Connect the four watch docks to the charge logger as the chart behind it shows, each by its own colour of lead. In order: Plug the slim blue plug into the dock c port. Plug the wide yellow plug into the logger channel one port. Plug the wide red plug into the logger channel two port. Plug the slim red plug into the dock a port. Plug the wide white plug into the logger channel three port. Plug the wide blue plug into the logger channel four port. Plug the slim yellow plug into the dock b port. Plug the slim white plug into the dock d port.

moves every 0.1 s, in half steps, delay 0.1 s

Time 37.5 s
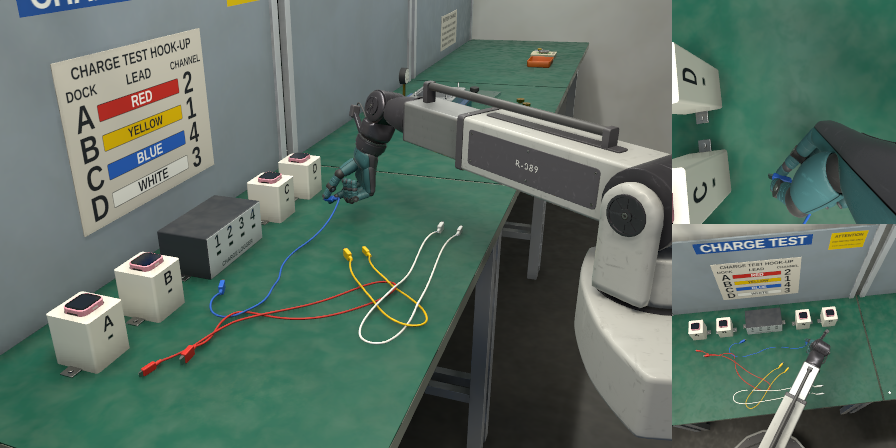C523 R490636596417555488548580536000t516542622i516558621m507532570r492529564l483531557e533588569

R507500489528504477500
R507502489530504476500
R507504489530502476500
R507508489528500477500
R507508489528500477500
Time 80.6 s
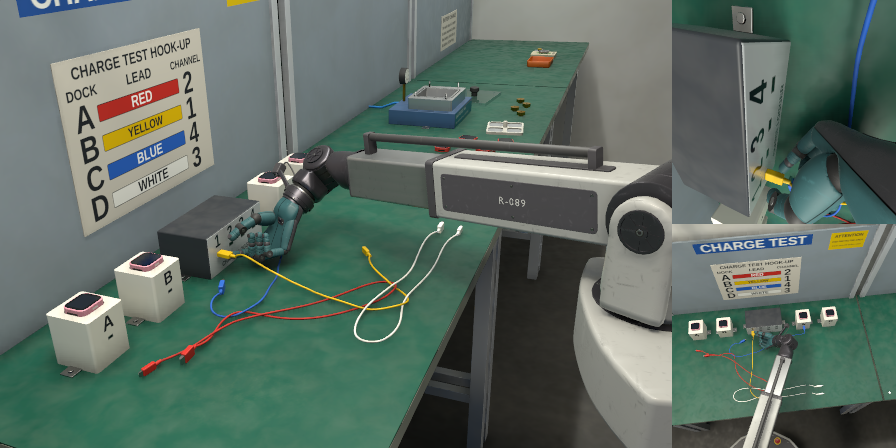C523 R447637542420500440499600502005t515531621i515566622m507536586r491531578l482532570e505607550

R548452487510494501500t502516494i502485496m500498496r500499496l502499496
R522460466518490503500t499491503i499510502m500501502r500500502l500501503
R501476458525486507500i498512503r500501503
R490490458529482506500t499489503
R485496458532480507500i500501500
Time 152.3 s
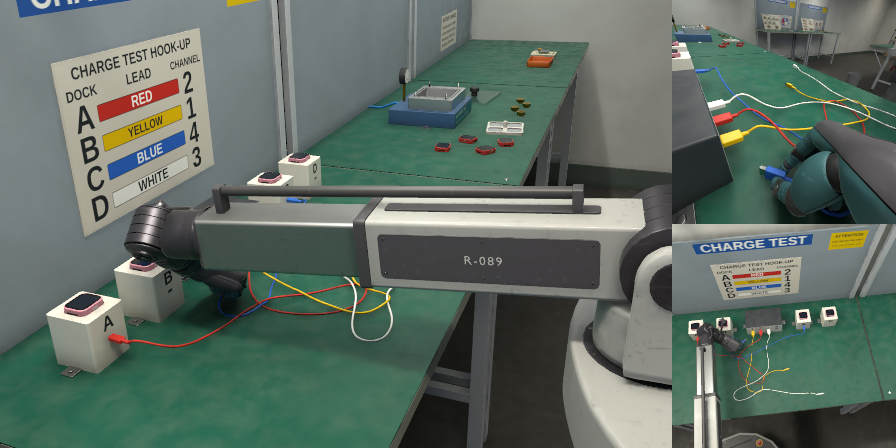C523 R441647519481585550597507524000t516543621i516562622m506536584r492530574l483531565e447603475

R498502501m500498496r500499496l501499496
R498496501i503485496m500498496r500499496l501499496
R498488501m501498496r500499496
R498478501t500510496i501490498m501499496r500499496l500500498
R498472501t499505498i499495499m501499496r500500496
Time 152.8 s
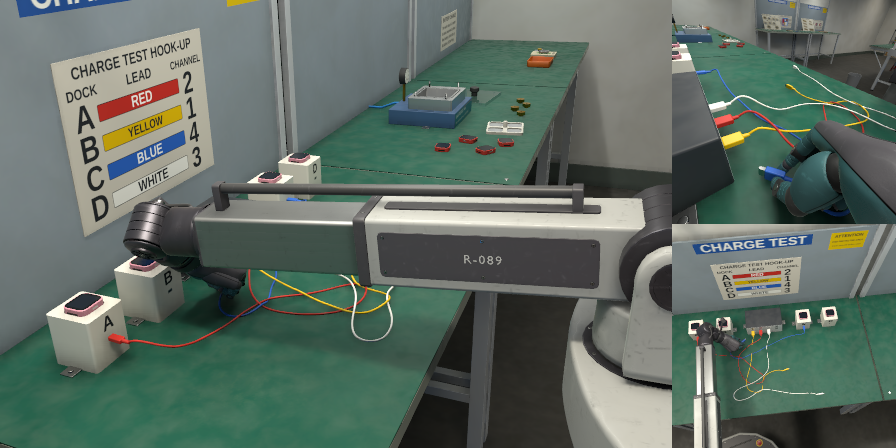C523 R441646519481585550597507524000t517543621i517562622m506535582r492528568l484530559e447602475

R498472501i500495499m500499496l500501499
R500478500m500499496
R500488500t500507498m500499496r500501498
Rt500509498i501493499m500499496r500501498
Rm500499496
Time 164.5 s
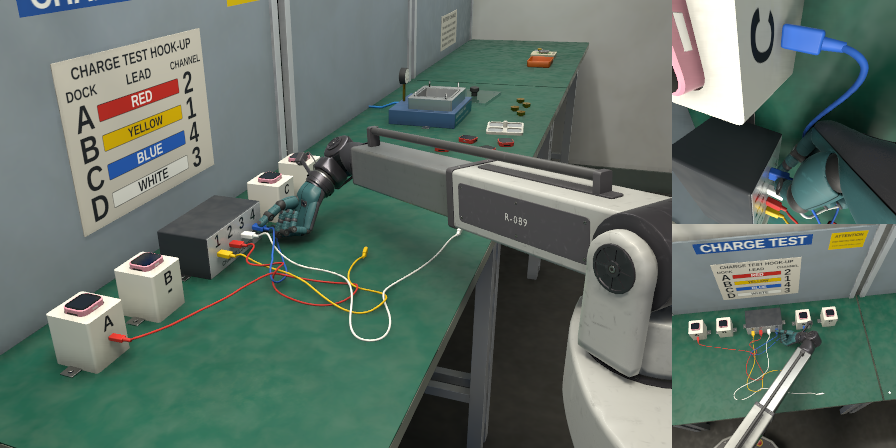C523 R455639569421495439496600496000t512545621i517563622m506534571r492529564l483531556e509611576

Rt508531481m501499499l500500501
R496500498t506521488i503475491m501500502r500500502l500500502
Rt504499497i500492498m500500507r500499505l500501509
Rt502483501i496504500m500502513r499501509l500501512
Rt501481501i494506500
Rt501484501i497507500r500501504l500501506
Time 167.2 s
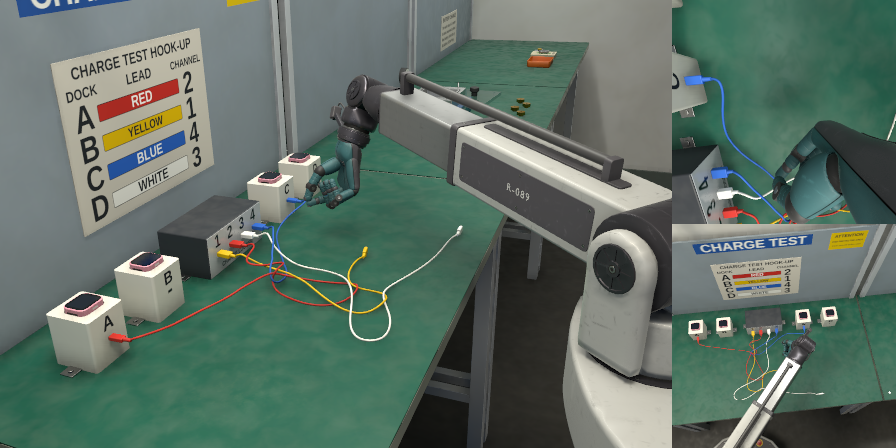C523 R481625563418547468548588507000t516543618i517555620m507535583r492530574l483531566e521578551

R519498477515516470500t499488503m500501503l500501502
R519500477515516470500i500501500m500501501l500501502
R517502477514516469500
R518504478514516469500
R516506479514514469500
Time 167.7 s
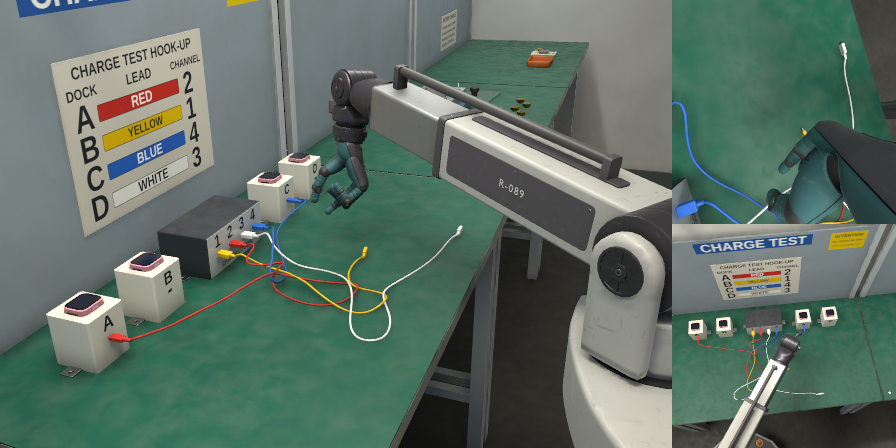C523 R488625558432572489572569509007t515529622i515566622m507536587r491532578l482532570e515573536

R515508478512514468500
R515510478512516468500
R514512480512518468500
R514514480512518468500
R512514481513518470500
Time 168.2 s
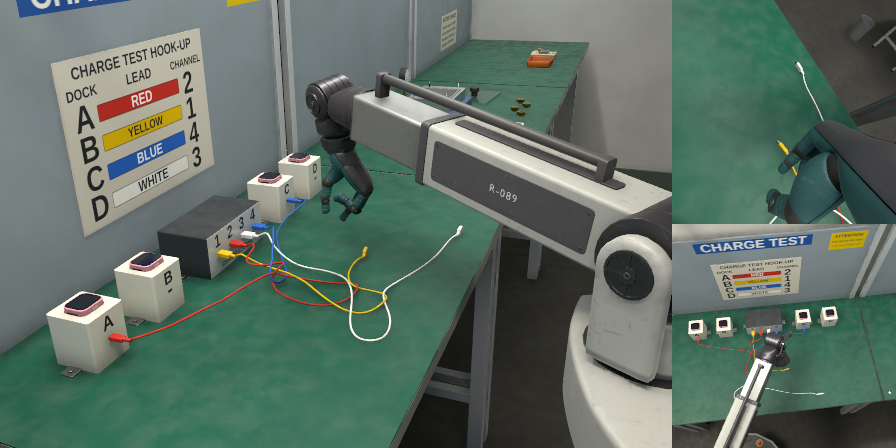C523 R493627553455589507589545504007t515529622i515566622m507536587r491532579l482532570e506574525

R511514482514518471500
R512516484515518470500
R512516484515518470500
R511516482514518471500
R511518482516518472500
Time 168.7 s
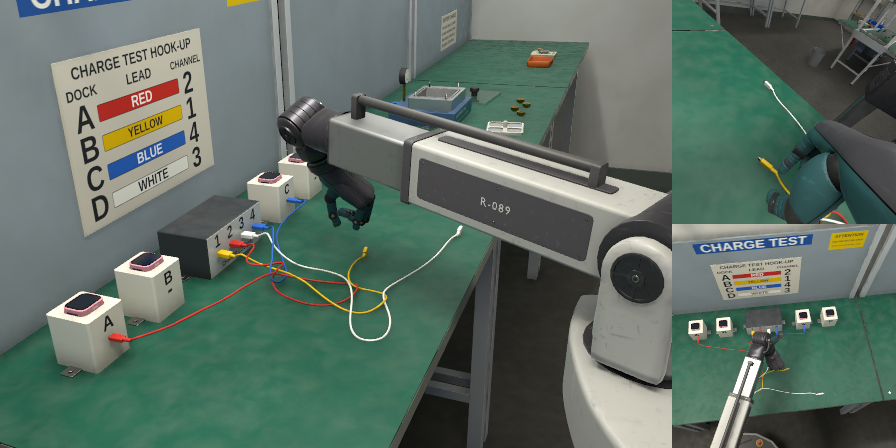C523 R499632549484595525598519491007t515529622i515566622m507536587r491532579l482532570e496581517

R510518485517518474500
R509518488517518477500
R508518491514516480500
R507522496508510486500
R504522502505506493500
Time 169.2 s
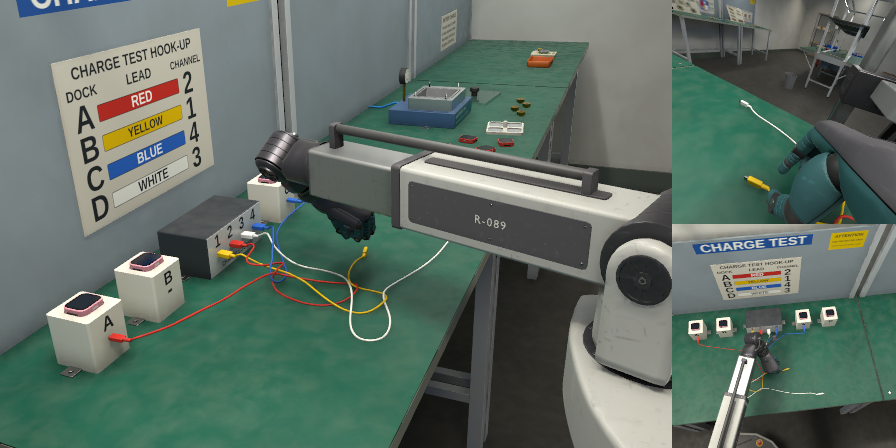C523 R503636546510591540597499476007t515529622i515566622m507536587r491532579l482532570e488592512

R502516503
hold
hold
hold
R502512515500494500500
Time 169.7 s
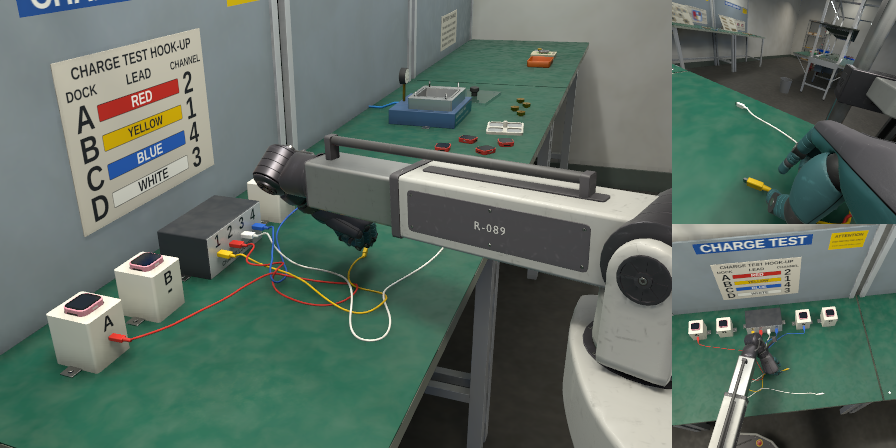C523 R504639546515590542596497474007t515529622i515566622m507536587r491532579l482532570e487596512

R504524528500490500500
R504526523
R502524515
R501518509
R501514506
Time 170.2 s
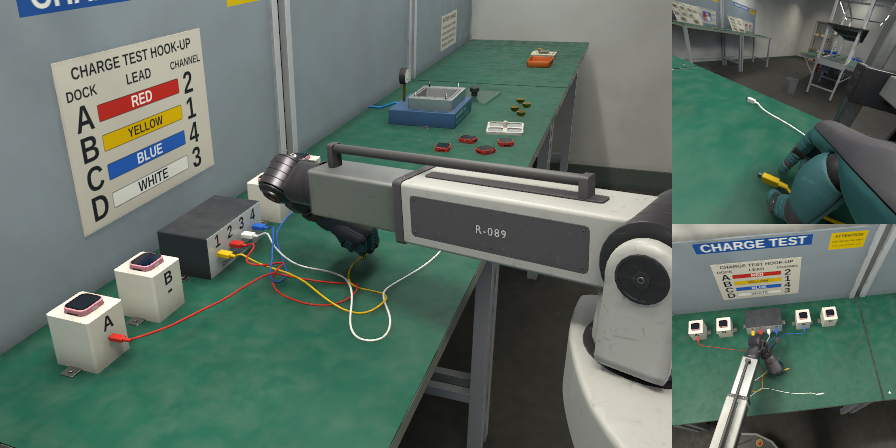C523 R505645551513590542597497478007t515529622i515566622m507536587r491532579l482532570e488601515

R500510504
R499508503
hold
hold
R500502500502500499500t500503500i500501500
Rt500504500i500499500
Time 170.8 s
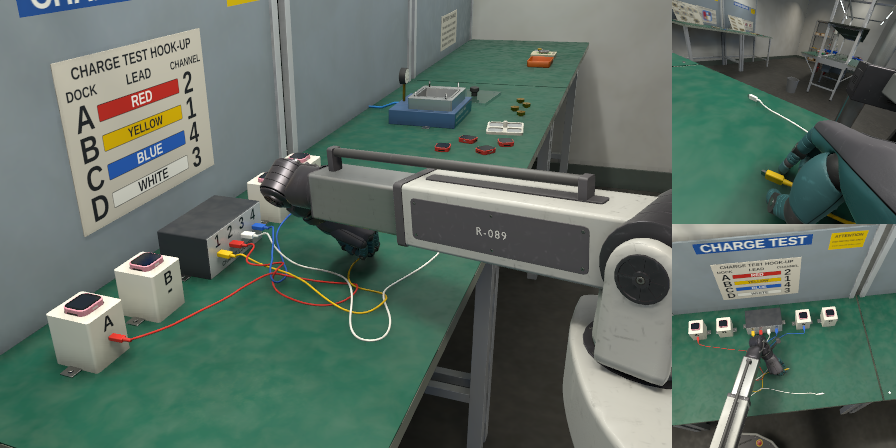C523 R505647552512590542598497478007t515529622i515566622m507536587r491532579l482532570e488603516

R498502501502500499500i499500500
Rt499504500i500499500
hold
Rt499503500i500499500
Rt499504500
Ri500499500
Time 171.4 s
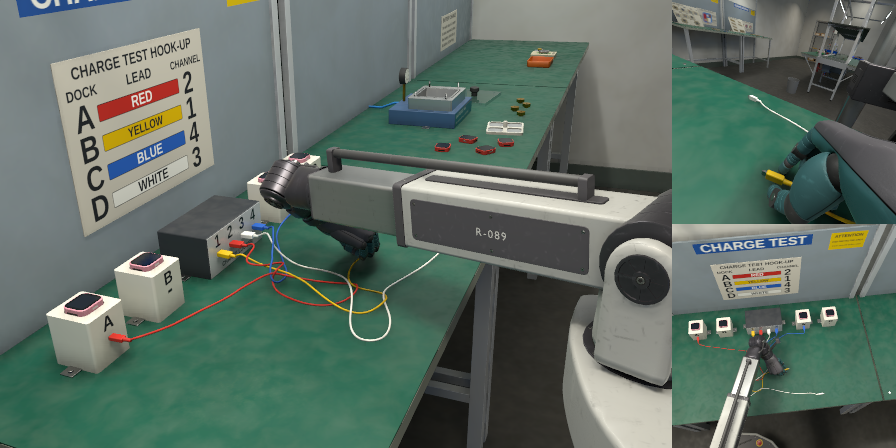C523 R505647552513589544598497478002t516534622i515565623m507536587r491532579l482532570e488603516

Rt499503500i500498500
R500502500t499504500i500498500
Ri501496499
Rt499504500i501495499
Rt499504500i500499500
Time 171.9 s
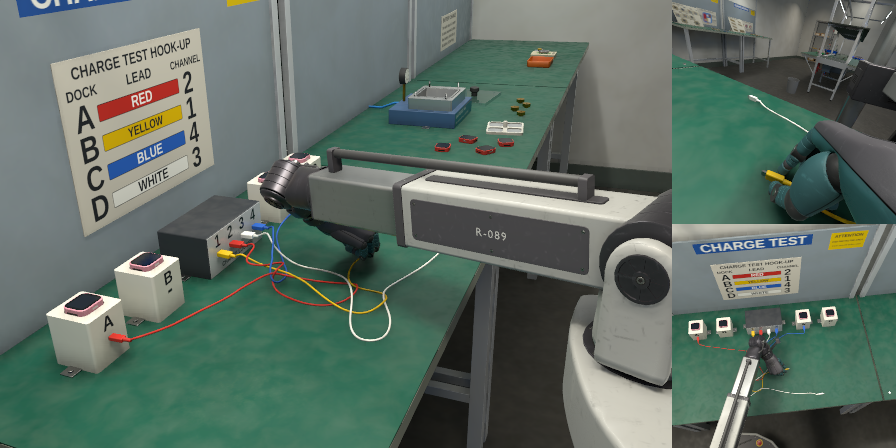C523 R505647552513589544598497478000t516538622i516562622m507536587r491532579l482532570e488603516

Ri499503501
Rt498500499
Ri500498499
Ri501496499
Ri500499500
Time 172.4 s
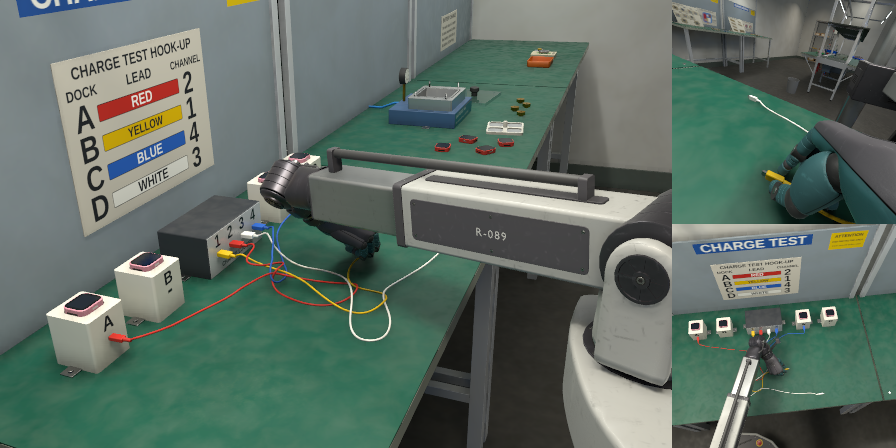C523 R505647552513589544598497478000t516539622i516562622m507537587r491532579l482532570e488603516

R498494501t498499500i499504501
R497488499
R499478498i500499500
R500472500t500499500i501496499
R498472501i501495499
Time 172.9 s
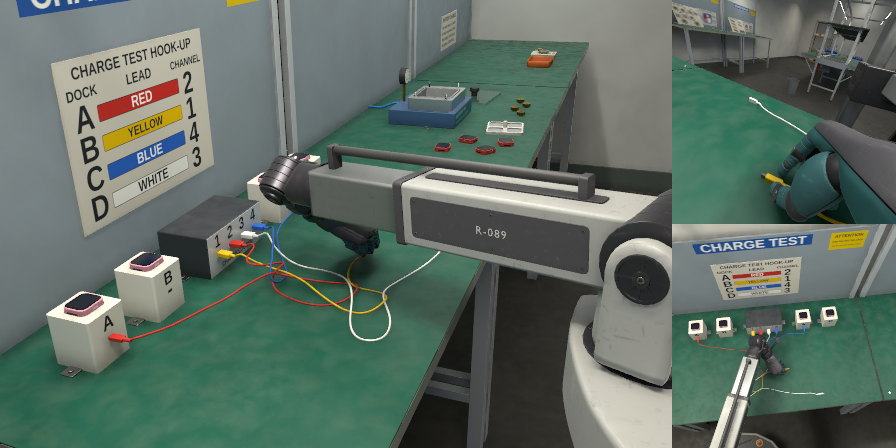C523 R505645552513589544598497478000t515538622i516563622m507536587r491532579l482532570e488601516

R498476501
Ri499504501
Rt500499500
Ri499503500
Ri500497499
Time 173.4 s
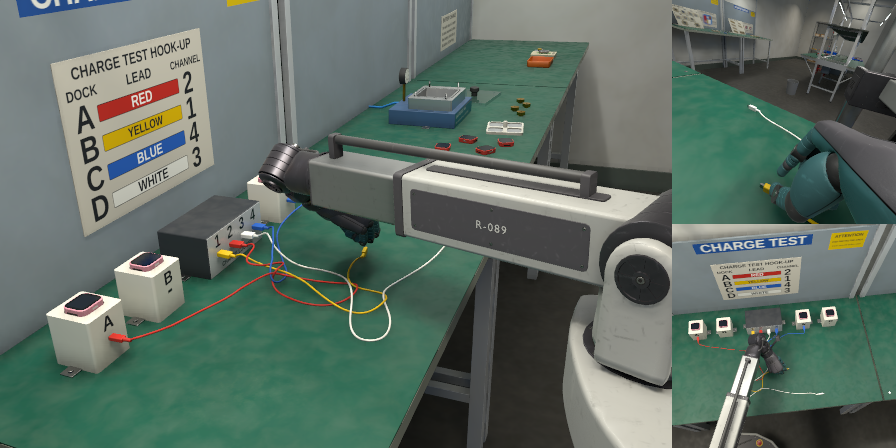C523 R505640552513589543598497478000t515537622i516562622m507536587r491532579l482532570e488597516

Ri500499500
Ri499503501
Ri499503500
Ri500499500
Ri500499500
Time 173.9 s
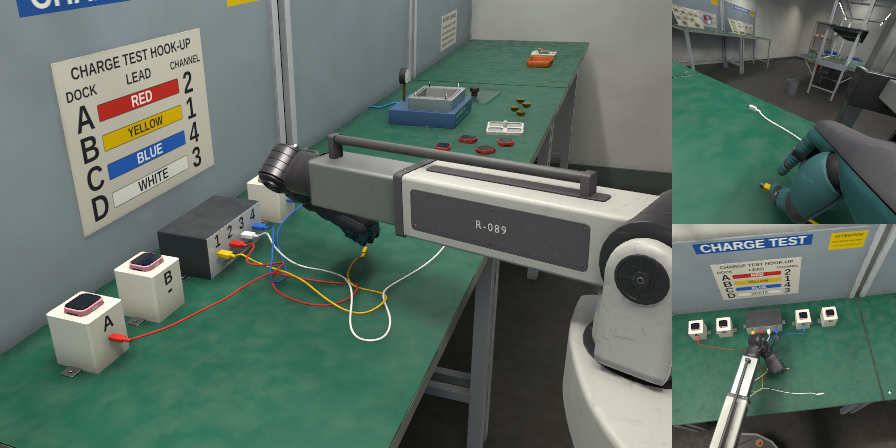C523 R505640552513589544598497478000t515536622i515564622m507536587r491532579l482532570e488597516

Ri500501500
R496496493t500493500i499503500
R490488478
R486490471498500501500i500502500
R490502478
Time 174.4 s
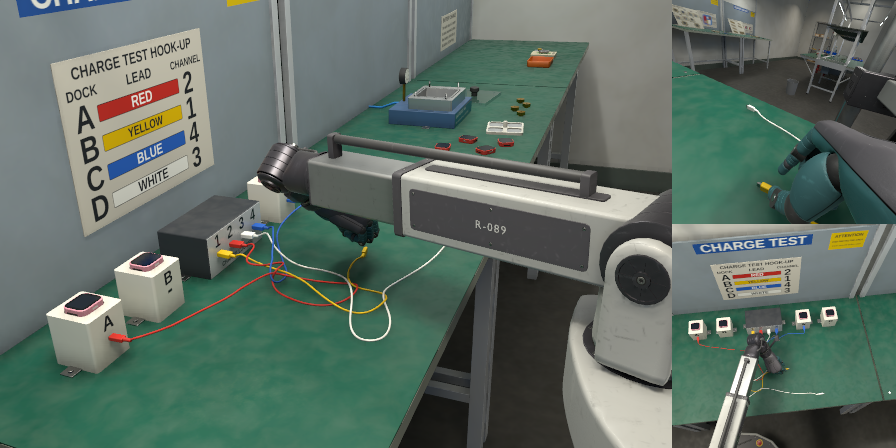C523 R504639550513589544598497478004t515531622i515565623m507536587r491532579l482532570e488596514

R494508490497500499500
R496506498
hold
hold
R504512511500504500500
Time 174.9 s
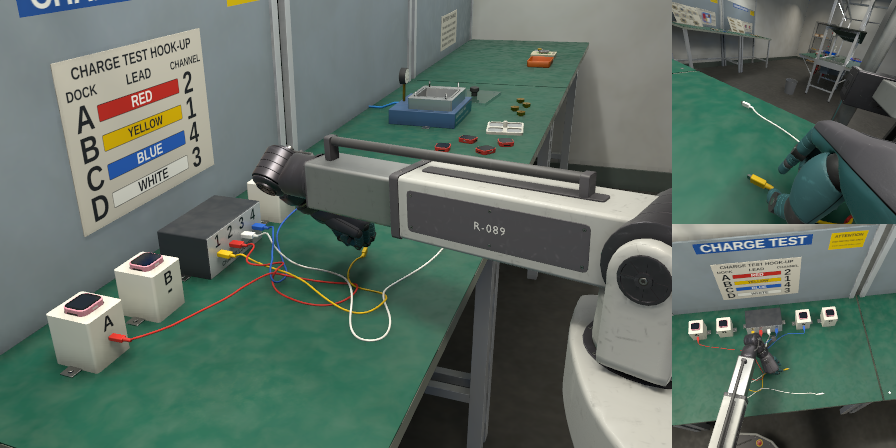C523 R503640547513590542597496478007t515530622i515566623m507536587r491532579l482532570e487596512

R506524522501510502500
R505526520
R503524514
R502518508
R501514506
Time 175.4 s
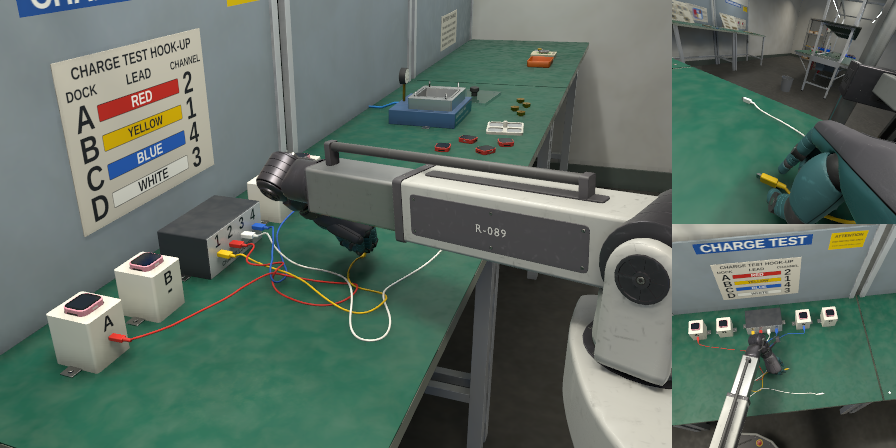C523 R504645551514590542596497474007t515530622i515566623m507536587r491532579l482532570e487601517

R500510504
R499508503
hold
hold
R498502501502500499500t500503500i500496499
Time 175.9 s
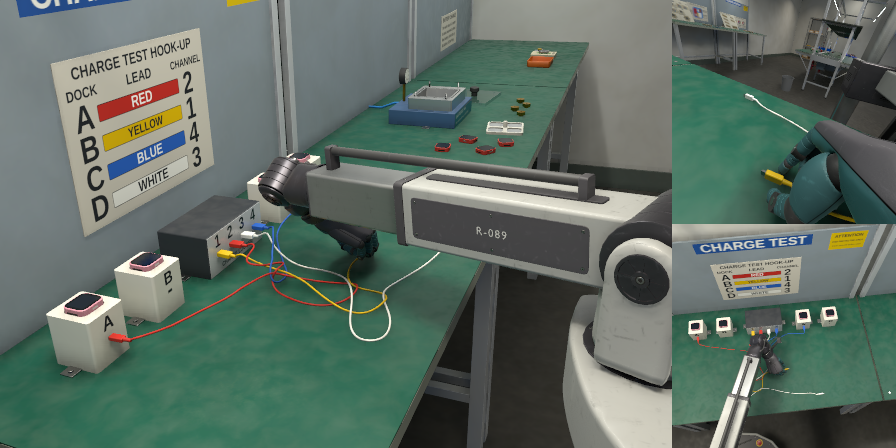C523 R505647552514590542596497474006t515530622i515566623m507536587r491532579l482532570e487603518

R498502501503500498500t500504500i501495499
Ri500498500
R500502500t500504500i500502500
hold
Rt499504501i500498500
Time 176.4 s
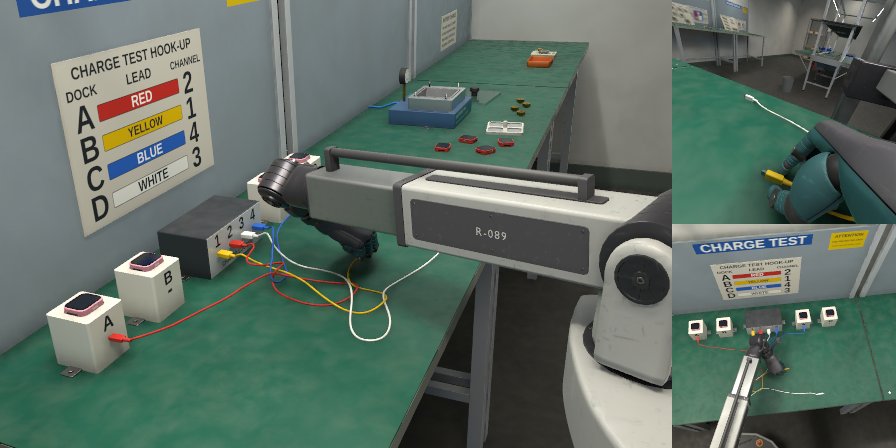C523 R505647552514589543596497474001t516534622i516564622m507536587r491532579l482532570e487603517

Rt499503500i500496499
Rt499504500i501495499
Rt499505500
Ri500503501
Rt499505500i499504501
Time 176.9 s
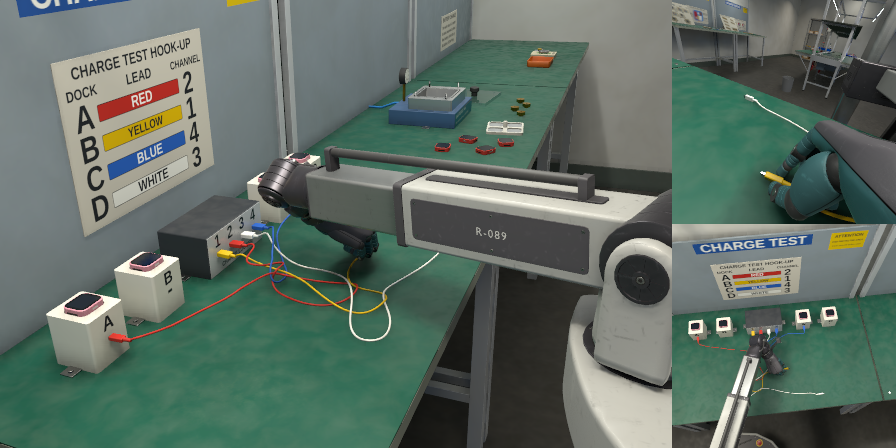C523 R505647552514589543596497474000t516538623i516560622m507536587r491532579l482532570e487603517

R500504500t498506499i499502500
Ri500497499
Ri500499500
Rt498504499i499503501
Rt499505498i500504501
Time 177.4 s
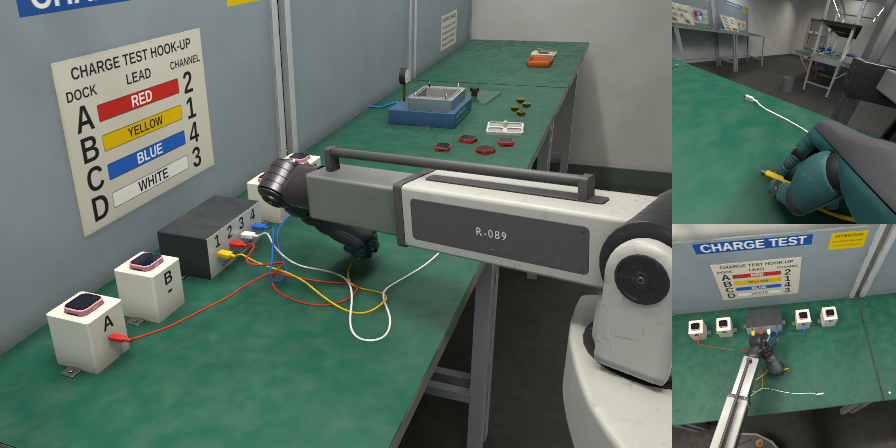C523 R505647552514589544596497474000t517540623i516562622m507537587r491532579l482532570e487603517

Rt500515494i501492498m500498496r500499496l501499498
R498502501t501521491i503484496l501499496
R498496501t500520491i502484496m500498496r501499496l502499496
R498488501t499514495i501491498m500498496r501499496l502500496
R500478500t498508497i500495499m500498496r500499496l502500496
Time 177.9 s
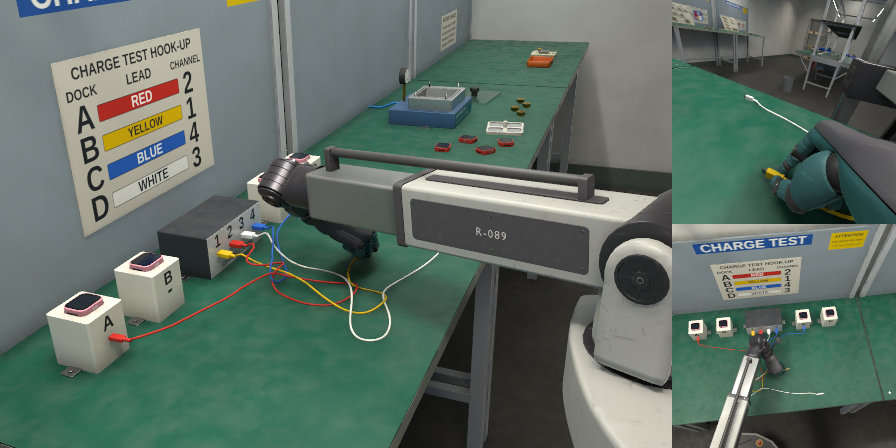C523 R505647552514589543596497474000t517544622i516562622m506537585r492531575l483531566e487603517

R500470500i501496499m500498496r500499496l501499496
R498472501t499510496m500498496r500499496l500499496
R497478499r500499496
R499488498m501498496r500499496l500500498
R500496500m501498496r500499496l500501498
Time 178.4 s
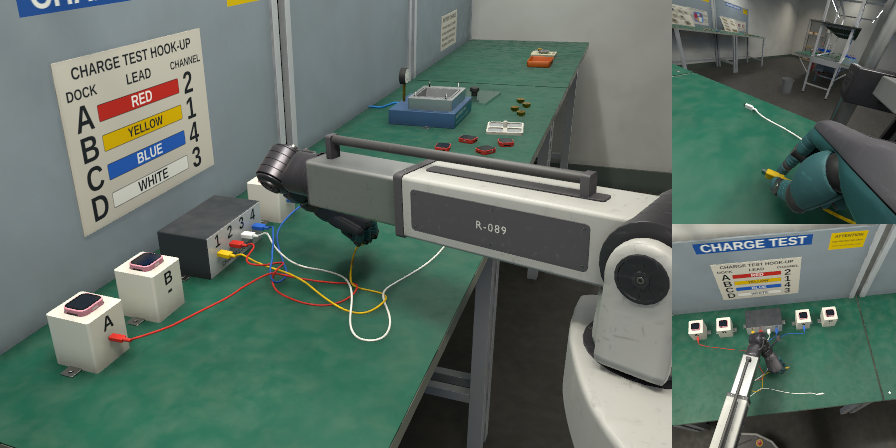C523 R505640552514589543596497474000t517544622i516562622m506536584r492529569l483530560e487597517

hold
R498500501t500510496i500496499m500498496r500500497
hold
hold
R494494494498496504500m500499496r500501498
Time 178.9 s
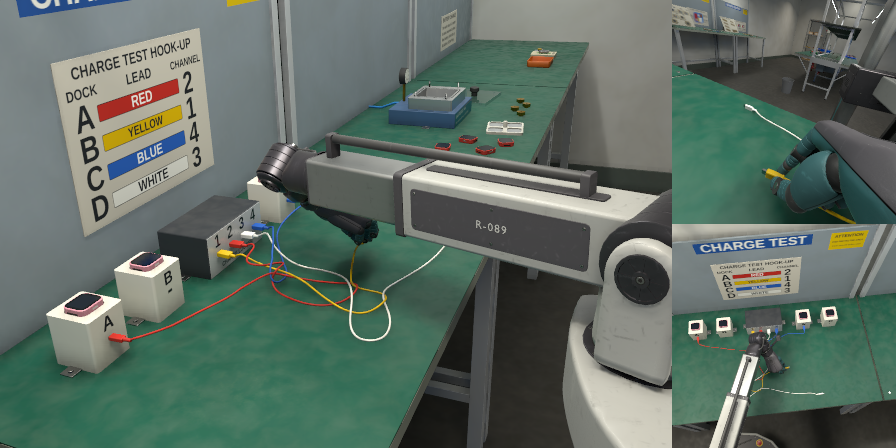C523 R505640552514589543596497474000t517544622i516562622m506536582r492528566l483531557e487597517

R490488490494490510500
R487484485493486516500t500509496m501499496r500501497
R482482480490482519500
R477480476489478525500i501495499m501499496
R476478474487478526500
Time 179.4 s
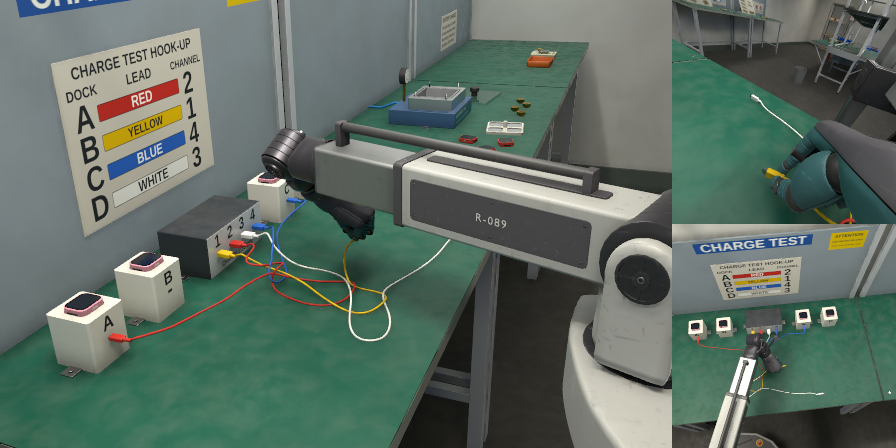C523 R501636548497592538599509486000t517545622i516563622m507536580r492529565l483531557e491591513

R478478473487478526500i501493499m500499496
R476480474490478527500t500507498m500499496l501500500
R475480473491478528500t500509497i501491498m500499496
R474482471489480529500t500508497i501493499m500499496
R471484470488480528500t500510495i501491498
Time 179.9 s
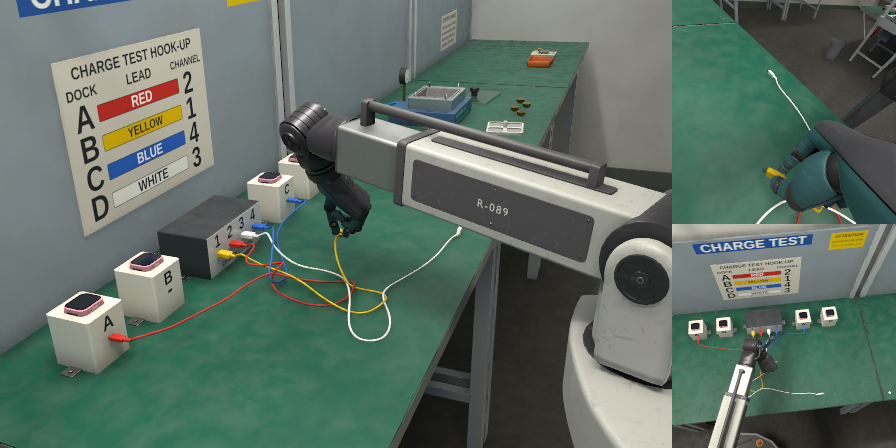C523 R493631540467591525594533504000t517545622i516563622m506536576r492529564l483531557e500580506

R471484470488480528500t500512494i501489497m500499497
R470484469489480529500t501513494i502486497m500499497
R468486468490480531500t501514493i502484496
R467490466489480529500t501516492i503482495m501498498
R467492466488482528500m501499498
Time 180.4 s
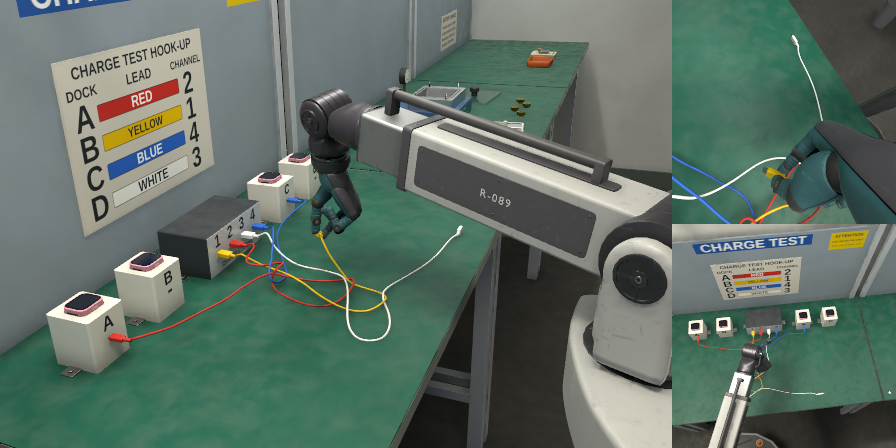C523 R484626530440580508580558516000t517546621i516563622m506534573r492529564l483531557e508575501

R464494465487482530500i503483495m500499498
R462496462486482531500m500499497
R461500460485482530500
R458504459484482528500
R457508460484482528500
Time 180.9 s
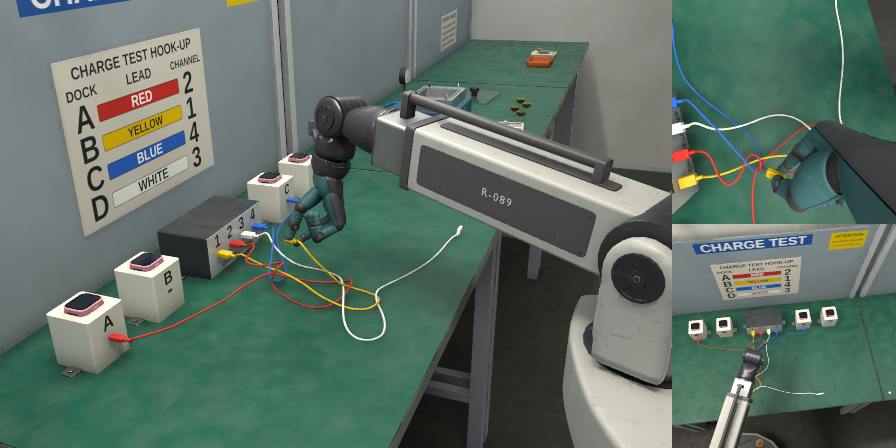C523 R473624519421560487558579519000t517546621i516563622m507534572r492529564l483531557e514575499

R457512460481482527500
R457514458481482527500
R456518459481482527500
R456522459481482527500
R457524460483482526500
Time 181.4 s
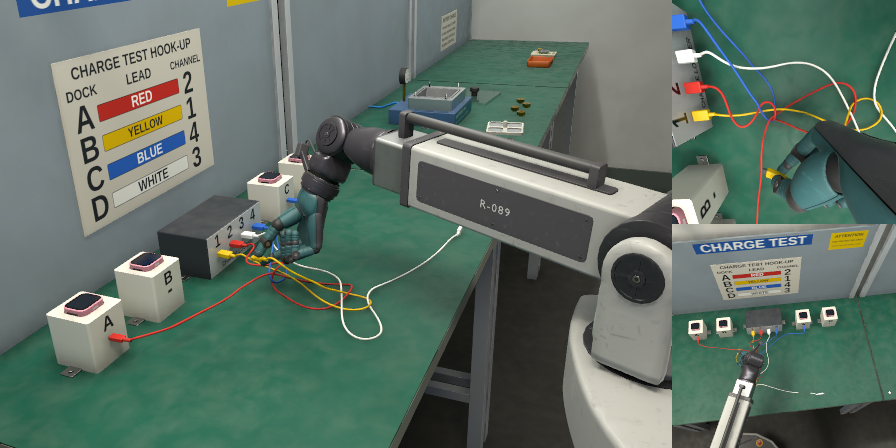C523 R461627507413535465533594512000t517546621i516563622m507534572r492529564l483531557e514583499

R458526459484484528500
R457528460484484528500
R460528466484486525500
R463526475490488522500
R465520488494492513500
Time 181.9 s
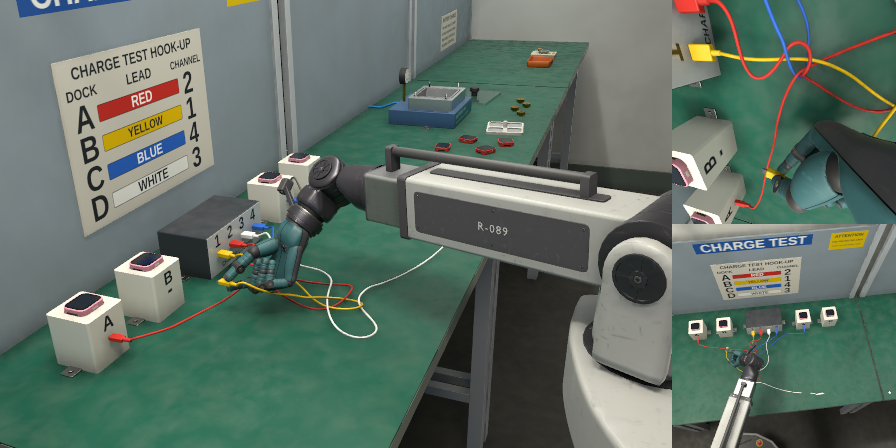C523 R449632496414507450507600501000t517546621i516563622m507534572r492529564l483531557e510598500

R468512497497496506500
R480506502t500515493i501487496r499500498
Rt499509496i500493498
Rt499507497i500495499
Ri501494499m500499499r500500499
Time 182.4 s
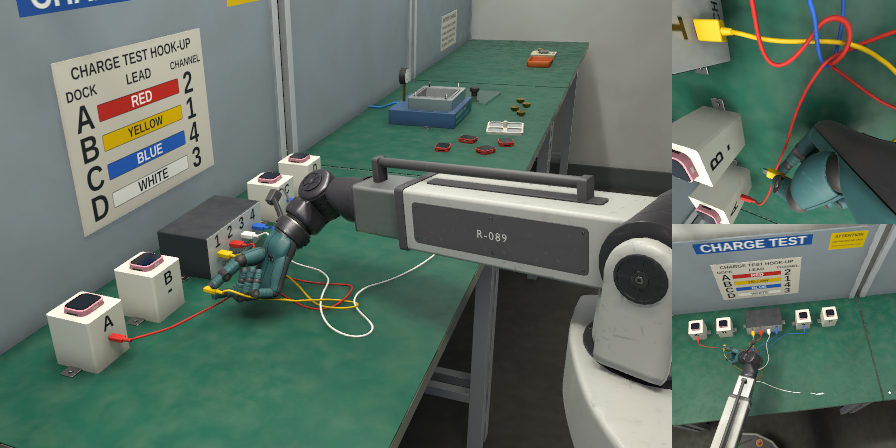C523 R444634496415502447502600500000t516546621i516564622m507534571r492529564l483531556e506603502

Rl500500501
hold
hold
R498502501
hold
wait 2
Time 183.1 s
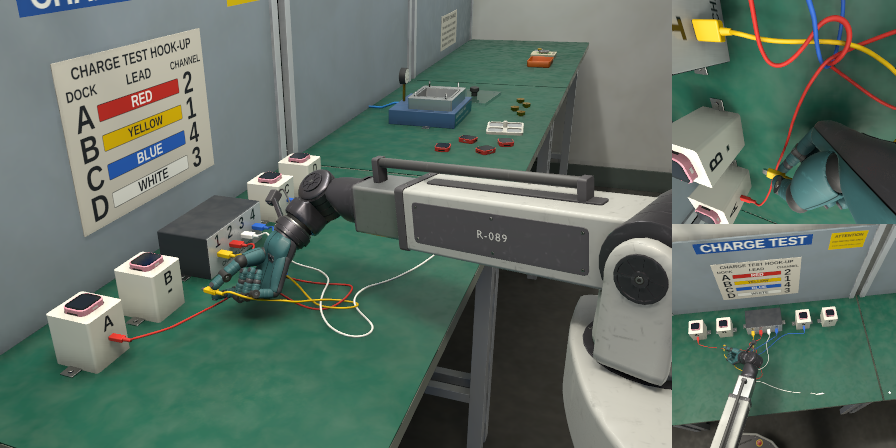C523 R444634496415502447502600500000t516546621i516564622m507533572r492529564l483531557e506603502

R482504505501504497500
R465510515504506495500
R456512520508508493500
R456512520508508493500
R461510516506506494500t500509496i501491498l501500501
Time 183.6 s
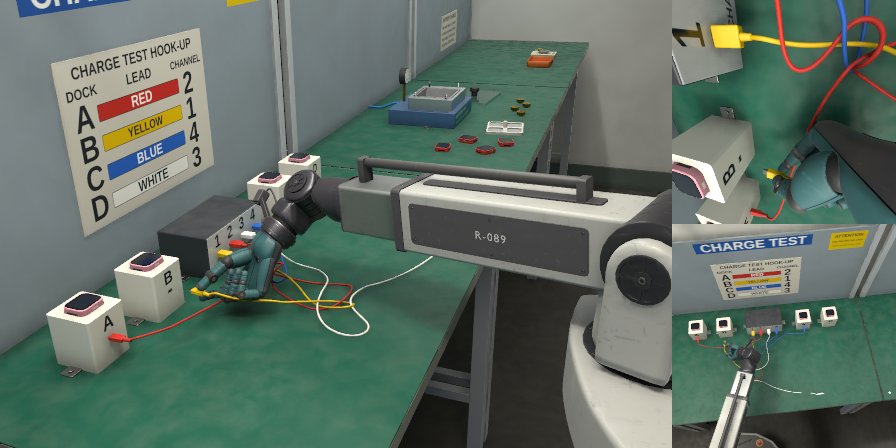C523 R437637499413507451506600503000t516546621i516564622m506533572r492529564l483531557e500603503

R470508512504506495500t500507497i501493499
R485504506
hold
Rt500508497
hold
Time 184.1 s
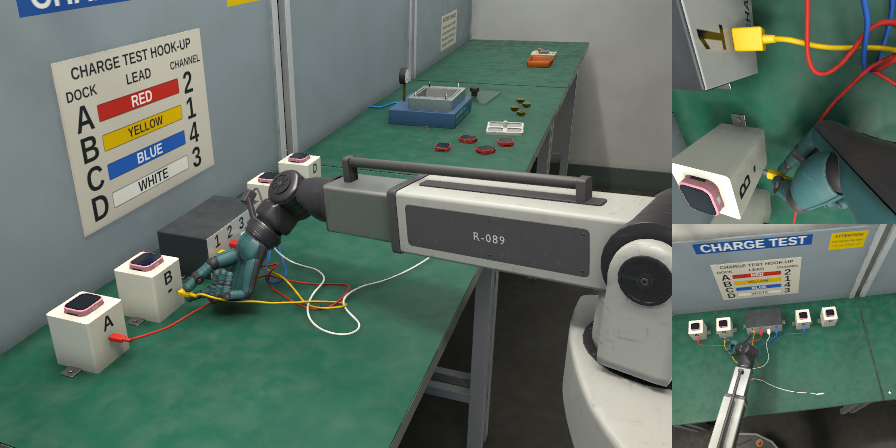C523 R432638501412510454509599505000t516546621i516564622m506533572r492529564l483531557e494603503

R498500501
R498502501
R497504502498504501500
R495506503496508505500
R492504502
